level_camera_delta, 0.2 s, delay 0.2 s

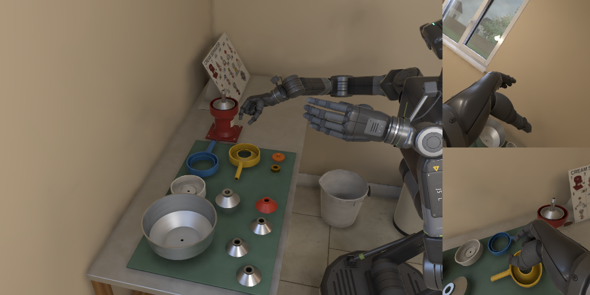R 70 847 1358, -53 69 -50, -68 0 73, 21, tips 15 22 125, 15 72 126, 6 43 74, -10 41 66, -21 39 60. L 226 463 795, -60 10 79, 76 36 54, 96, tips 15 12 123, 21 -106 124, 4 -106 125, -13 -107 122, -28 -104 102. Base. Camera 1064, -2 59 81, 100 3 0

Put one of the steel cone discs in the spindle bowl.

R465550421500493500500t500501500i500500500m500500500r500500499l500500500 L500500500500500500500 B500500500
